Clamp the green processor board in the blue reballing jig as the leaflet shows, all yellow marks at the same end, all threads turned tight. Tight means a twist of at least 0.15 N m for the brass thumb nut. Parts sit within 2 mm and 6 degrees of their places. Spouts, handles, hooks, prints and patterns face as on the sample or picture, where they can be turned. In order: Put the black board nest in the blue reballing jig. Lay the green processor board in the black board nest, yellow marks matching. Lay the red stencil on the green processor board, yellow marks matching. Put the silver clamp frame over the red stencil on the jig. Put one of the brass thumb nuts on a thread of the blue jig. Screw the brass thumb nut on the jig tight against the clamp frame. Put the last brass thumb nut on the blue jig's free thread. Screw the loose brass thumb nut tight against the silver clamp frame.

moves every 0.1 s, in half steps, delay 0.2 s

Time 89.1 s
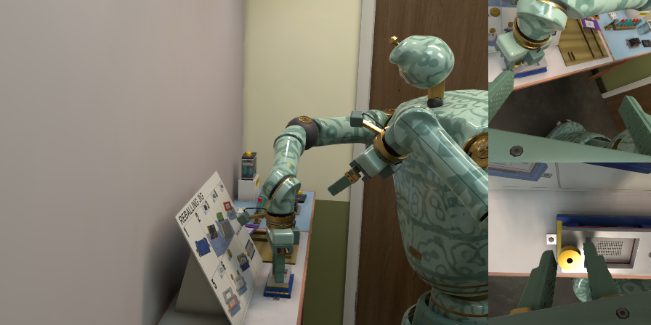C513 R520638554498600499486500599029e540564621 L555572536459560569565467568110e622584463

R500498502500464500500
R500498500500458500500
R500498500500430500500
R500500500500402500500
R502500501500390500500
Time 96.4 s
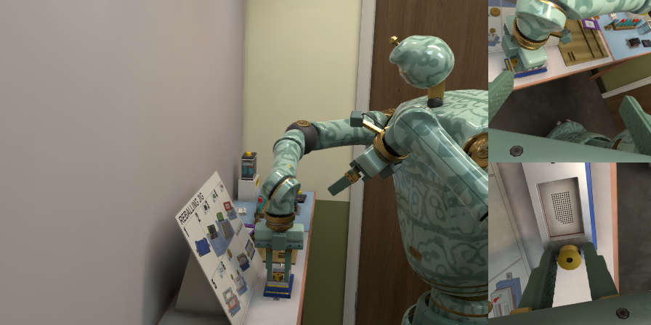C513 R520639554499600499600501500029e539568622 L555572536459560569565467568110e622584463

R500498500500386500500
R500500502500388502500
R502500500500386502500
R502498500500386500500
R500498500500388500500
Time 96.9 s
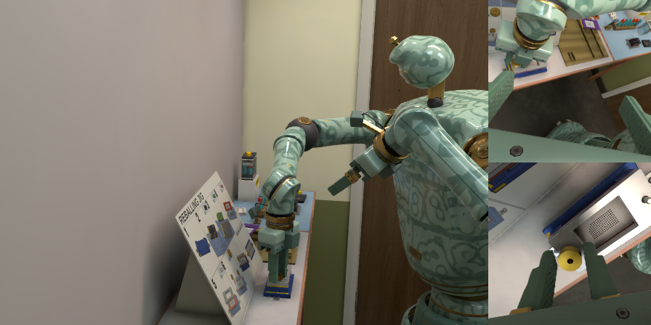C513 R520639554499600499549501587029e540565622 L555572536459560569565467568110e622584463

R500498502500388500500
R500498502500388500500
R500500500500386500500
R500500500500386500500
R502498500498386500500
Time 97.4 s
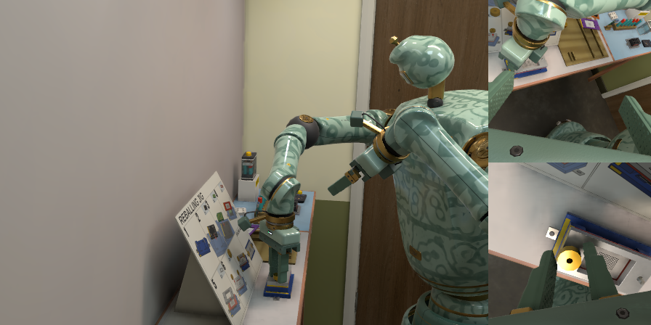C513 R520639554499600500447500585029e540564621 L555572536459560569565467568110e622584463

R502498501498388500500
R500498502500388500500
R500500500500386502500
R500500500500386502500
R502498501500386500500
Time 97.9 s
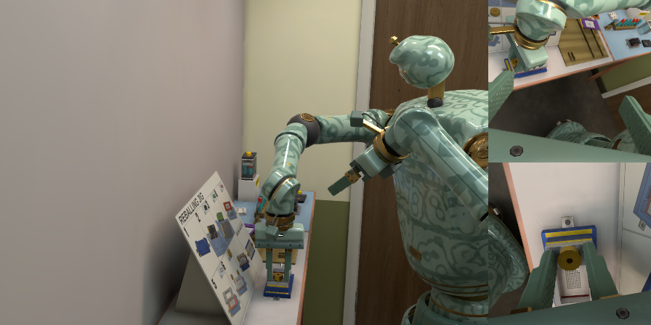C513 R520639554499600500400499493029e540562621 L555572536459560569565467568110e622584463

R502498501500386500500
R500500500500386500500
R500500500500386500500
R502498500500388500500
R502498500500388500500
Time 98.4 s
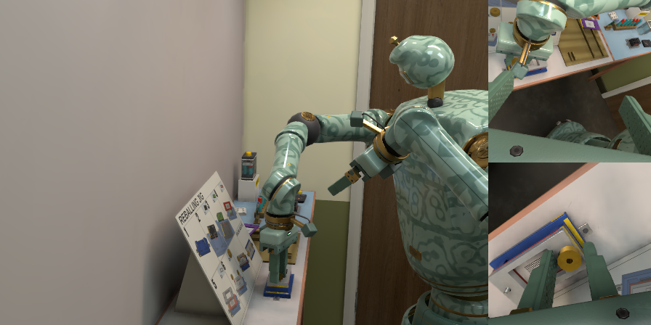C513 R520639554499600499460499408029e540561620 L555572536459560569565467568110e622584463

R500498500500390500500
R500498502500404500500
R500498502500428500490
R500498500500458500500
R502500500500482502500
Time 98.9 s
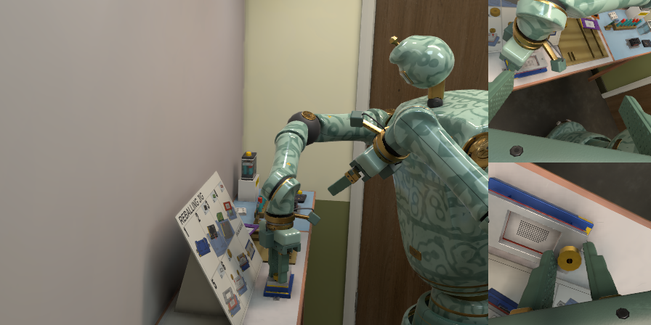C513 R520639554499600499553500415029e541561620 L555572536459560569565467568110e622584463

hold
hold
R500500500500500500496
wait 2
R500500500500530500500
R500500500500562500500
R500500500500586500500
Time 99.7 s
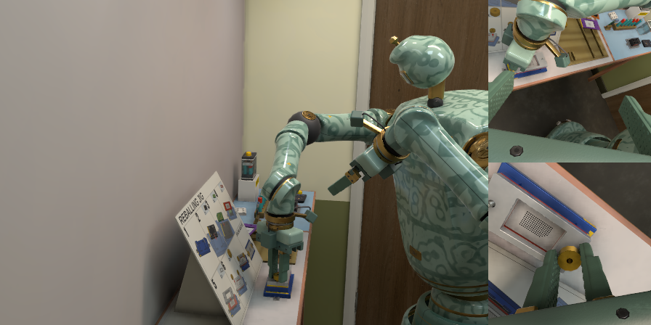C513 R520639554499600499564500423022e541561620 L555572536459560569565467568110e622584463

R500500500500602500500
R500500500500612498500
R500500500500614498500
R500500500500614500500
R500500500500612500500
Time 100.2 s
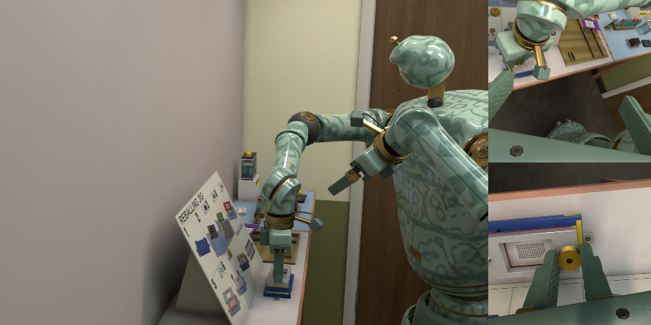C513 R520639554498600499487499401022e541561620 L555572536459560569565467568110e622584463

R500500500500614500500
R500500500500614498500
R500500500500612498500
R500500500500612500500
R500500500500614500500
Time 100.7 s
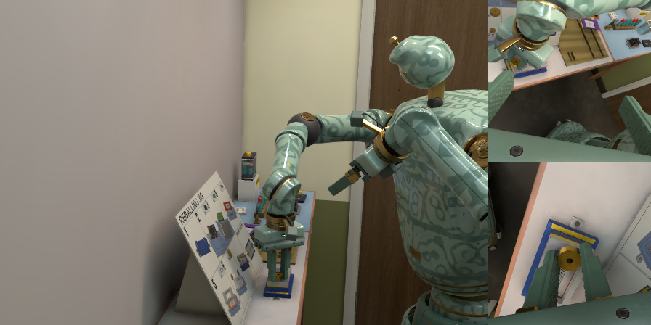C513 R520639554498600499406498465022e540562620 L555572536459560569565467568110e622584463

R500500500500614498500
R500500500500614498500
R500500500500614498500
R500500500500612500500
R500500500498612500500
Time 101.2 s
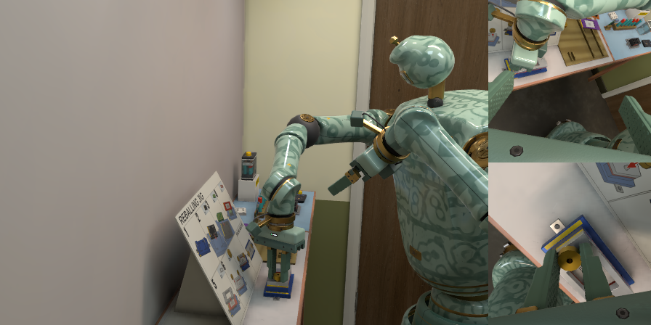C513 R520639554499600500425499566022e540563621 L555572536459560569565467568110e622584463

R500500500498614500500
R500500500498614500500
R500500500498614500500
R500498500500460500500
R502498500500414500504
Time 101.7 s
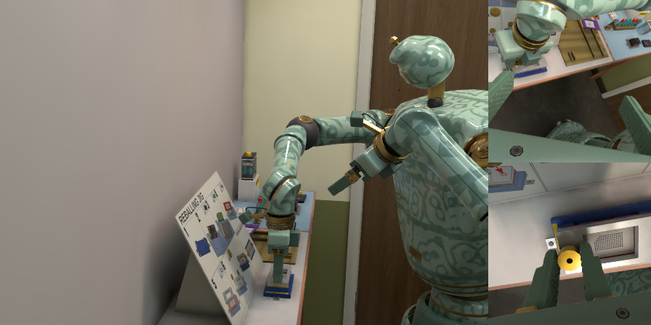C513 R520639554498600500522501598022e540564621 L555572536459560569565467568110e622584463

hold
hold
hold
R502498501500502500490
R502498501500506500500
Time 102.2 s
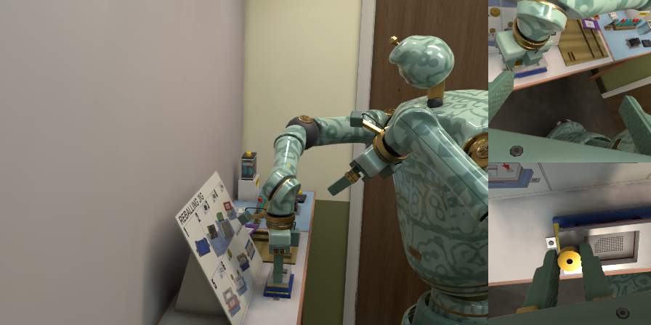C513 R520639554498600499505501600022e540564621 L555572536459560569565467568110e622584463

R502498501500518500500
R502498500500528500500
R502498500500534500500
R502498500500536500500
R502498500500530498500
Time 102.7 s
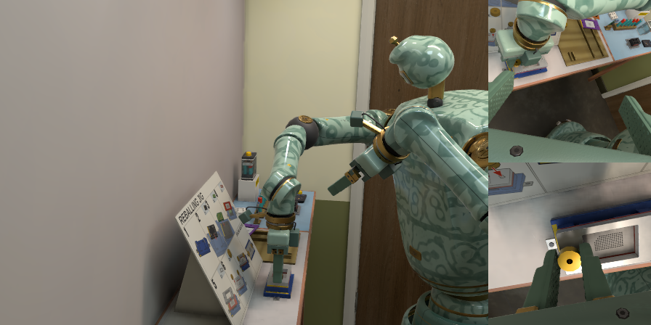C513 R520639554498600499517501599022e540564621 L555572536459560569565467568110e622584463

R502498500500522498500
R502498500500514500500
hold
hold
R502498500500502500510
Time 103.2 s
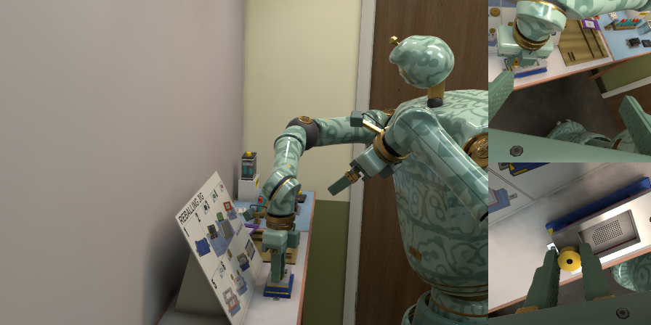C513 R520639554498600500538501593022e540565621 L555572536459560569565467568110e622584463

R502498500500502498507
hold
hold
hold
hold
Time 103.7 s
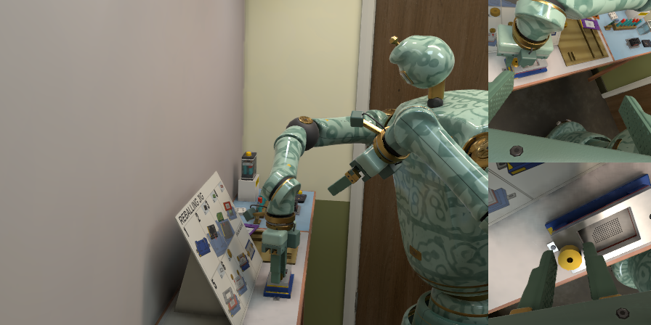C513 R520639554499600500539501592029e540565621 L555572536459560569565467568110e622584463

R501480506
R500460516500498502505
R500460551501488506500
R500472590502476510500
R502490615504462516500
R502502625504450519500
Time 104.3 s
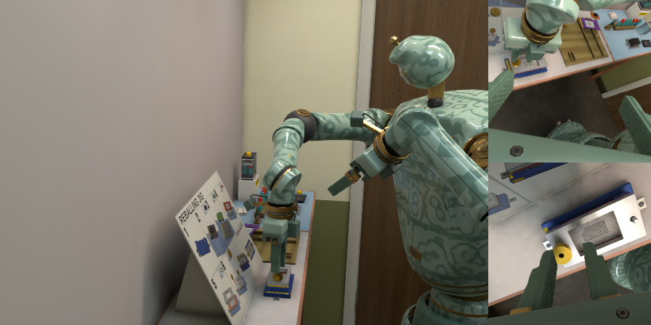C513 R520633559497600500536501593029e538559627 L555572536459560569565467568110e622584463

R501506627505446521500
R496506626501444524500
R481506621499444523500
R462506613497444521500
R436506597493446522500e531502624
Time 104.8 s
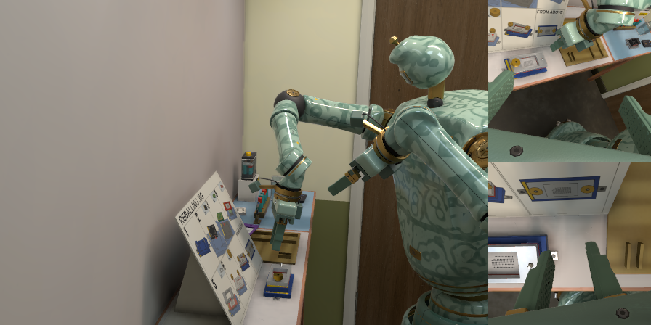C513 R519632592477597497492501600034e534549659 L555572536459560569565467568110e623584463

R417504575490448521500e533522607
R416510556493460516500e526538578
R426518544494472512500e517534545
R455526527496486507500
R480530511499496502500
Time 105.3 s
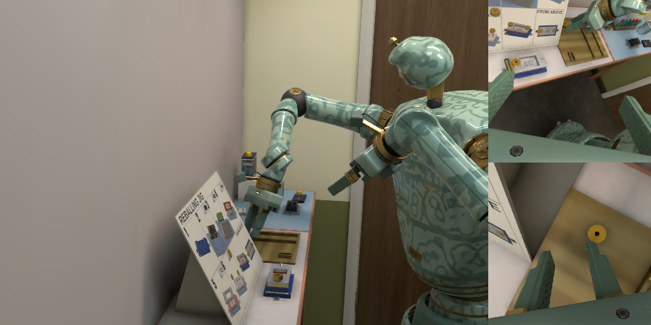C513 R502634616465591478446500584034e541553690 L555572536459560569565467568110e622584462

R495520503
hold
hold
hold
hold
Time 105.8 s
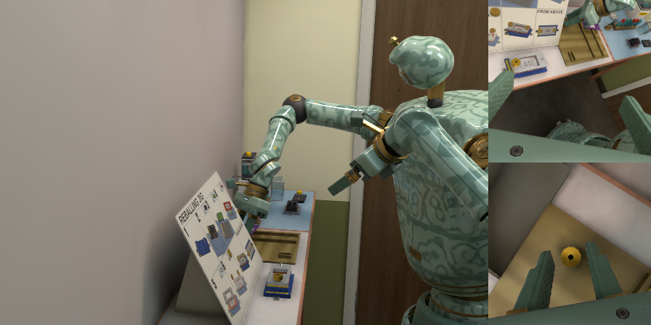C513 R495640620464590474441500581034e542557692 L555572536459560569565467568110e622584463

hold
R501500498
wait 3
R502510501
R502524501
R500526500
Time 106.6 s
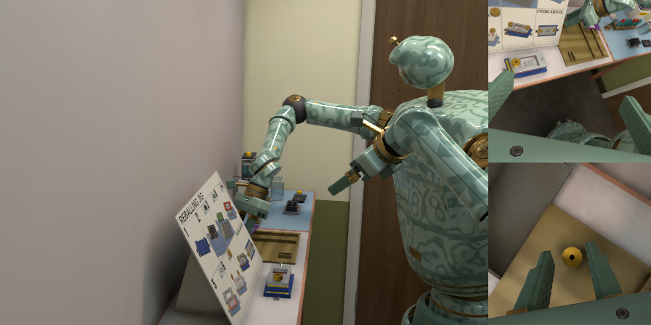C513 R495640620464590474441500581034e542557692 L555572536459560569565467568110e622584463

R500518500
R500508500
hold
hold
R502500501500498500486
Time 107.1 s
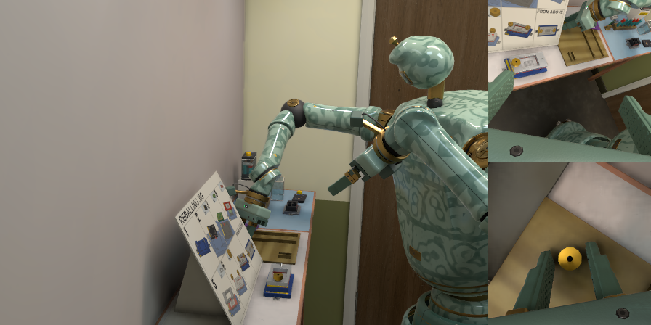C513 R495645620464590474441499581034e541560691 L555572536459560569565467568110e622584463

hold
hold
R500498500500500500496
hold
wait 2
R502480500
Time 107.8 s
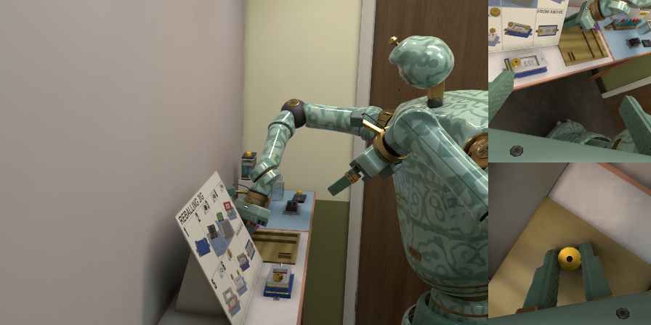C513 R495646620464590474440500580022e541561691 L555572536459560569565467568110e622584463

R505460497500498502500
R525446486500488500500
R553444473500476500500e510460508
R576458458500458500500
R593476442500444500500
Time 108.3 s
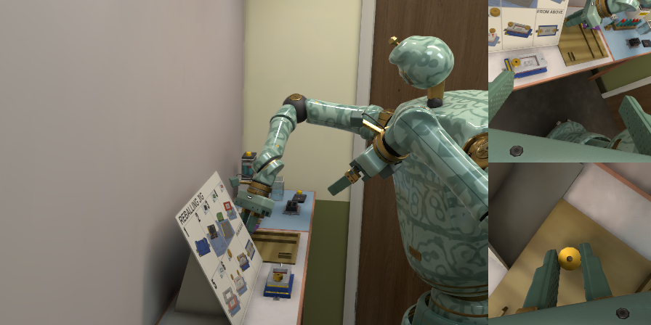C513 R499637618466590472435499576022e542557693 L555572536459560569565467568110e622584463

R587490423500438498500
R569496408500438498500
R548498397500440500500e467494419
R529498393500442500500e468498407
R516500402498452500500e475506411
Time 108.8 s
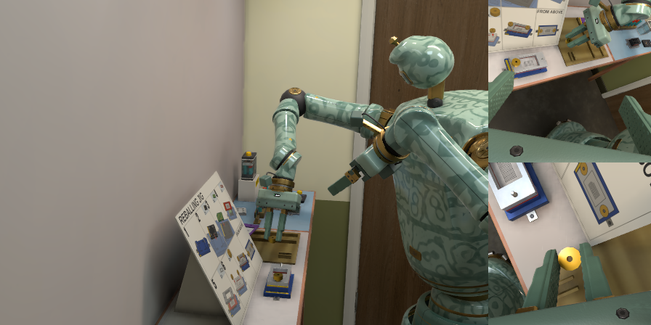C513 R520632598484590459406499533022e540551686 L555572536459560569565467568110e622584463

R512502417498466500500e483514426
R507506441498482500500
R502510465
R501508485
R501502496
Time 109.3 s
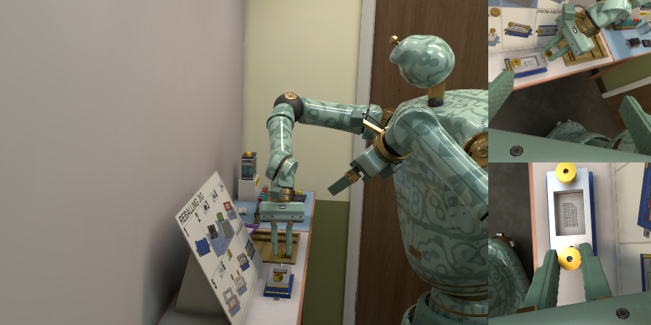C513 R523633576498590457400498501022e534553665 L555572536459560569565467568110e623584463

hold
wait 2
R500502500
R500506500
R500508500
R502508501
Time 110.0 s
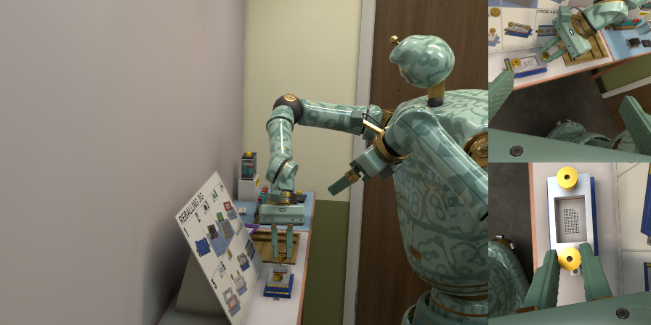C513 R523634574498590456400498501022e533554663 L555572536459560569565467568110e623584463

R502508501
R502508501
hold
R500498500
hold
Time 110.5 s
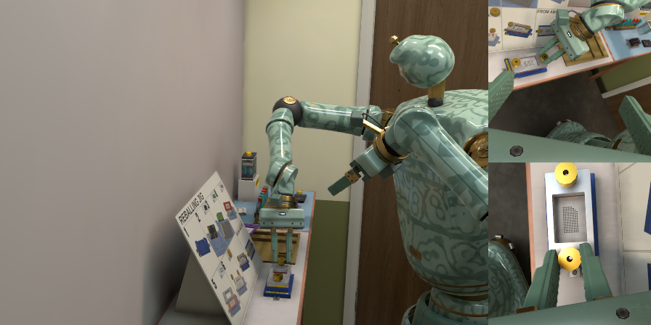C513 R523637574498590456400498501022e533556662 L555572536459560569565467568110e623584463

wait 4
R502498500500500500510
R502498500500500500507
R502500501502498500500
R500500502514482507500
R499502502528458516500
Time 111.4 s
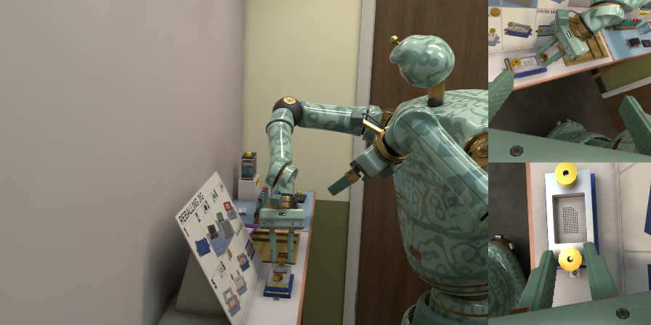C513 R523637574498590456400498501029e533556662 L555572536459560569565467568110e623584463

R500504502536440521500
R501502504539432520500
R501502504540424513500
R501502504537416510500
R500500502524410507500
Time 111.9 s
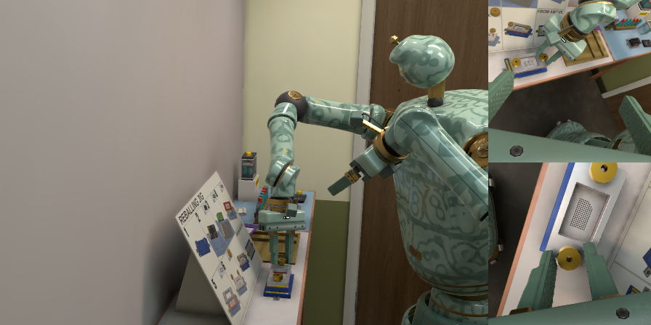C513 R523638575499599484412491453029e534550648 L555572536459560569565467568110e623584463

R500498502511408504500
R500500502502408501500
R500500500500406500500
R500498500500408500500
R500498500500412500500
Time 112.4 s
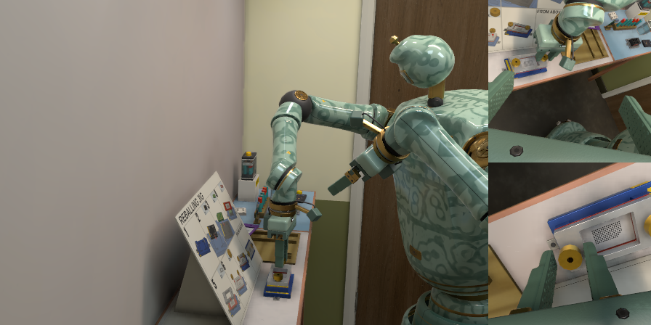C513 R523638575499600500479500402029e536548637 L555572536459560569565467568110e623584463

R500498500500416500500
R502500500500422500500
R502500501500430500500
R502498501500438500490
R500498500500458500500
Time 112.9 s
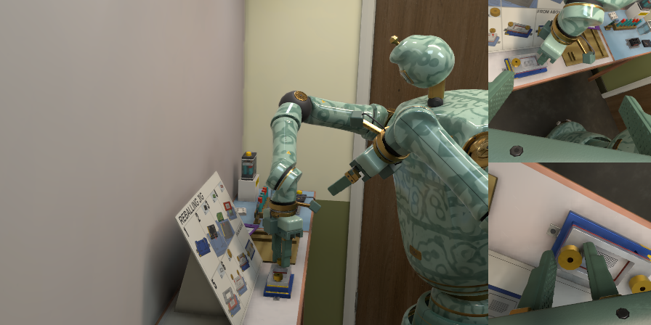C513 R523638575498600500555501416029e536549637 L555572536459560569565467568110e623584463

hold
hold
R500498502500528500496
R500498502500560500500
R500498502500586500500e501494498
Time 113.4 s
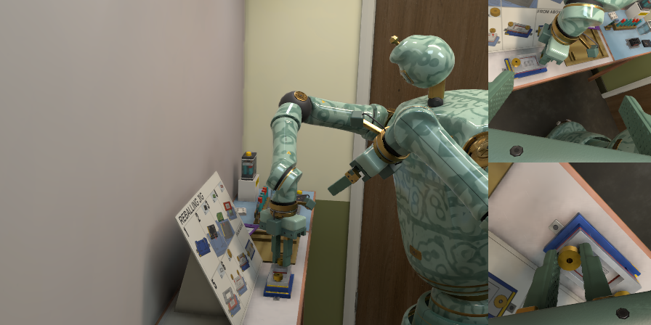C513 R523638575499600500572501430022e536549637 L555572536459560569565467568110e623584463

R500498502500604500500
R500498502500612500500
R500498502500614500500
R500498502500612500500
R500498502500612500500
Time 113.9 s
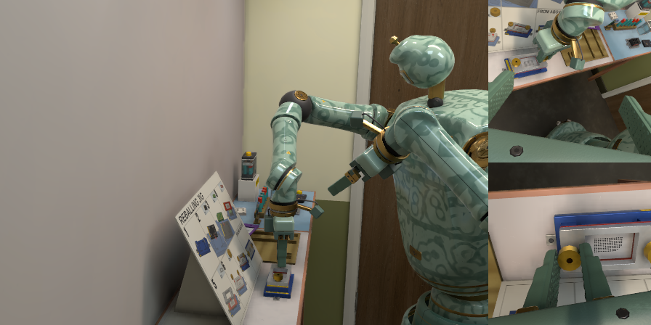C513 R523638575499600500490500401022e536548637 L555572536459560569565467568110e623584463

R500498502500612500500
R500498502500612500500e502494500
R500498500500612500500
R500498500500612500500
R500498500500612500500
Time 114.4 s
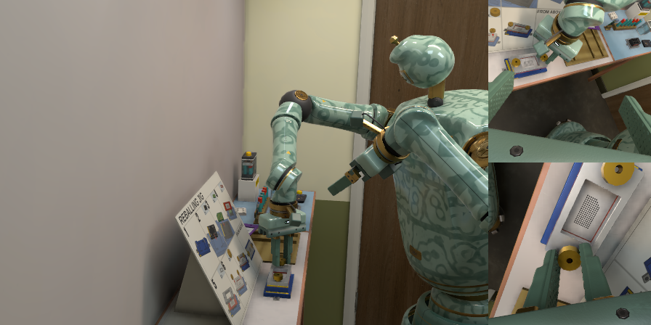C513 R523638575499600499408499461022e536548637 L555572536459560569565467568110e623584463

R498498500500612500500
R499498502500612500500
R499498502500612500500
R498500500500612500500e503494493
R498500500500614500500
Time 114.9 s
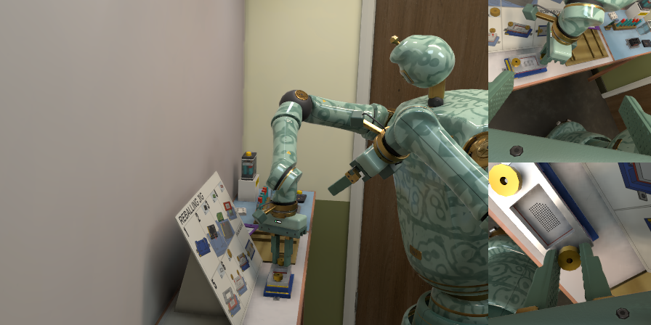C513 R523638575499600499421499561022e536548637 L555572536459560569565467568110e623584463

R498500500500612500500
R499500502500612500500
R499500502500614500500
R499500502502614500500
R499500502500612500500
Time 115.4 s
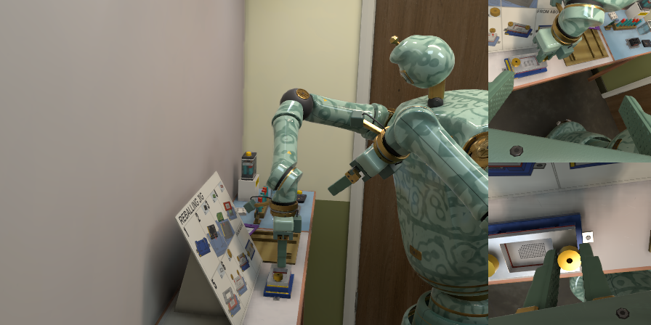C513 R523638575498600499516501599022e537547636 L555572536459560569565467568110e623584463

R499500502500612500500
R499500502502612500500
R499500502500610500500
R499500502500594500500e503494495
R499500502500572500510
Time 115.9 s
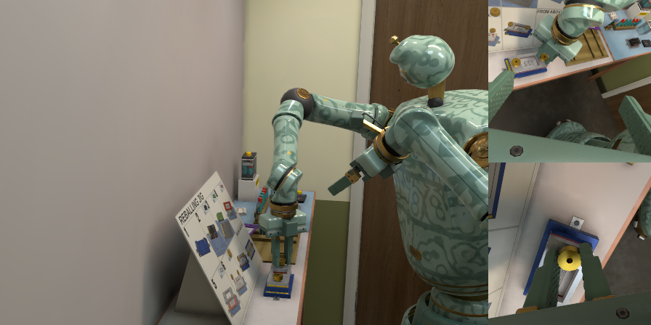C513 R523638575498600500594502533022e537547636 L555572536459560569565467568110e623584463

R499500502500542500507
R500500502500512500500
R502498501500476500500
R502498500500442500500
R502500500502414500500
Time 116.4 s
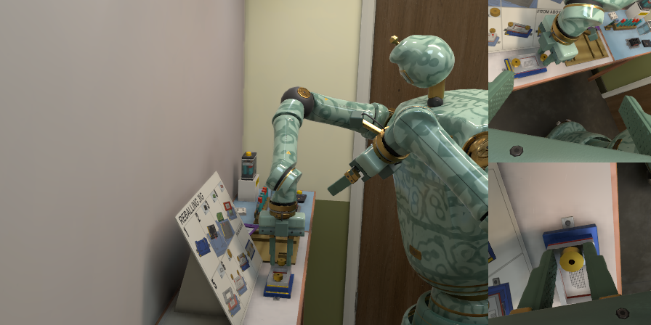C513 R523638575498600499600502492029e537546635 L555572536459560569565467568110e623584463

R500500500502396500500
R500498500500388500500
R502498501498386500500
R502498501500388500500
R500498500500388500500
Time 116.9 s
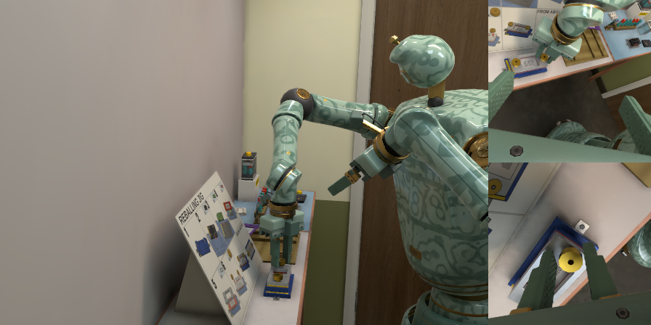C513 R523638575498600500568501573029e537547636 L555572536459560569565467568110e623584463

R500500500500386500500
R500500500500386500500
R500498500500388500500
R502498500500392500500
R502500500500418500500
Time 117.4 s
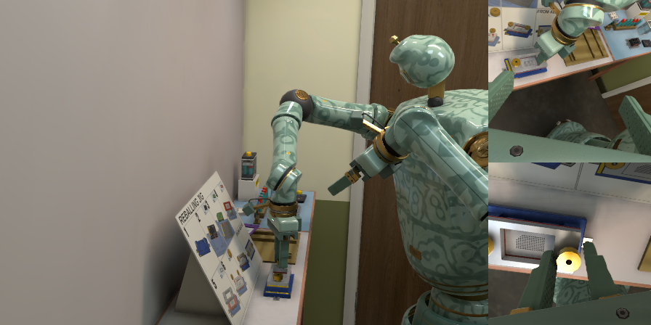C513 R523638575498600500468500595029e537548637 L555572536459560569565467568110e623584463

R502500500500448500500
R500498500500460500500
R500498502500462500500
R500498502500464500500
R502498500500458500500
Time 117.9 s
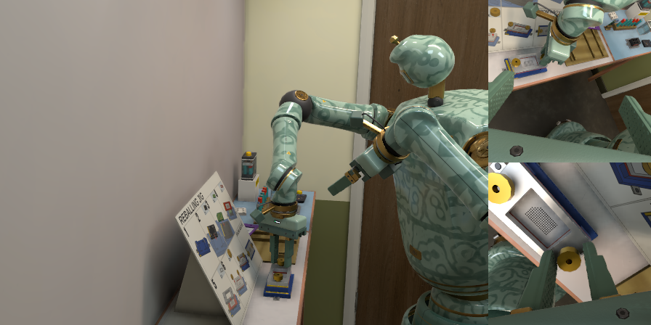C513 R523638575498600500418499558029e536548637 L555572536459560569565467568110e623584463

R502498500500432500500
R500500500500402500500e501496498
R500500500500390500500
R500498500500388500500
R502498501500388498500
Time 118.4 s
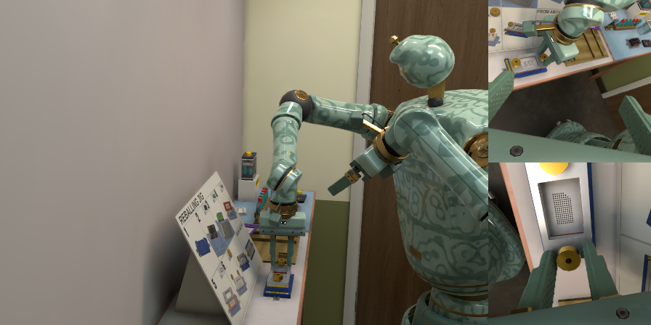C513 R523638575498600500400498495029e536548637 L555572536459560569565467568110e623584463

R502500501500386498500
R500500500500386500500
R500498500500388500500
R500498500500388500500
R500498502500388500500
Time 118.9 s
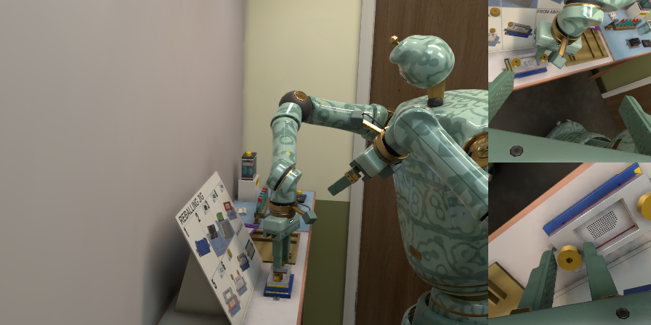C513 R523638575499600500458499409029e536549637 L555572536459560569565467568110e623584463

R502498501500386500500
R502500500500390500500
R500500500500406500500
R500498500500428500491
R500498500500458500500
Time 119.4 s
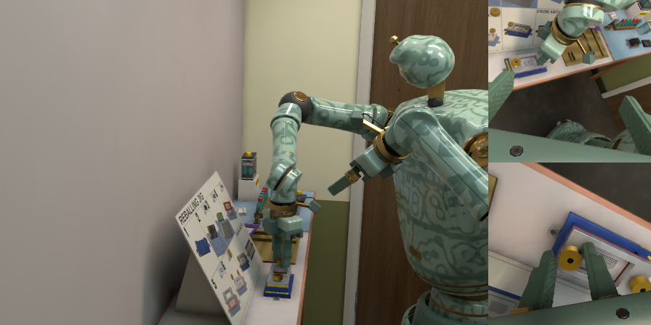C513 R523638575499600500557501418029e536549637 L555572536459560569565467568110e623584463

R500498502500484500500
R500498502500496500496
hold
hold
R500498502500530500500
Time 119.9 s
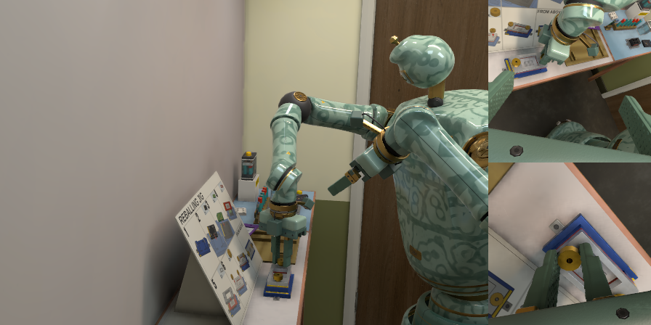C513 R523638575499600500578501437022e536549638 L555572536459560569565467568110e623584463

R500498502500562500500e501494498
R500498502500588500500
R500498502500604500500
R500500502500612500500
R500500502500614500500
